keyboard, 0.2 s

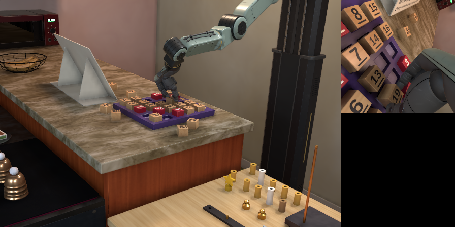R 23 526 1690, 37 91 19, -61 8 79, 17, tips 20 32 149, 20 83 150, 8 53 78, -13 51 70. Base. Camera 585, 1 33 94, 100 -4 0

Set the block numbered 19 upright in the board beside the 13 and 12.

> f3 x15
